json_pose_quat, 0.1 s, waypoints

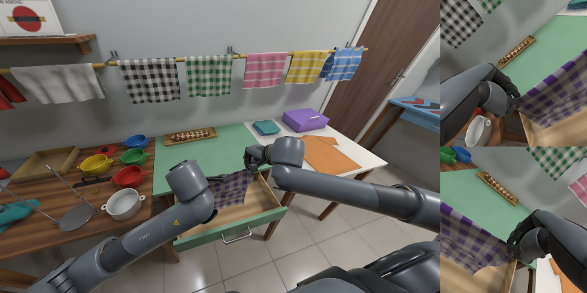R 474 -256 970, 10 1 -99, 99 1 10, 0, tips 18 43 122, 24 58 124, 6 54 123, -14 43 57. L 472 -34 966, 11 0 -99, -99 1 -11, 0, tips 17 -42 122, 24 -57 124, 6 -53 123, -14 -43 57. Base. Head -17 40. Camera 131 -25 1408, 73 -23 -64, -30 -95 0
{"right": {"position": [0.474, -0.256, 0.970], "rotation": [0.032, 0.703, 0.709, 0.041], "gripper": 0.000, "thumb": [0.018, 0.043, 0.122], "index": [0.024, 0.058, 0.124], "middle": [0.006, 0.054, 0.123], "ring": [-0.014, 0.043, 0.057]}, "left": {"position": [0.472, -0.034, 0.966], "rotation": [0.040, -0.703, 0.709, -0.039], "gripper": 0.000, "thumb": [0.017, -0.042, 0.122], "index": [0.024, -0.057, 0.124], "middle": [0.006, -0.053, 0.123], "ring": [-0.014, -0.043, 0.057]}, "base": [0.000, 0.000, 0.000], "head": [-0.302, 0.699]}

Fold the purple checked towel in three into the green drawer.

{"right": {"position": [0.474, -0.256, 0.989], "rotation": [0.032, 0.701, 0.712, 0.041], "thumb": [0.020, 0.063, 0.113], "index": [0.023, 0.045, 0.120], "middle": [0.006, 0.046, 0.119], "ring": [-0.013, 0.042, 0.057]}, "left": {"position": [0.472, -0.033, 0.984], "thumb": [0.020, -0.063, 0.112], "index": [0.023, -0.045, 0.120], "middle": [0.006, -0.045, 0.119], "ring": [-0.013, -0.042, 0.057]}, "head": [-0.306, 0.699]}
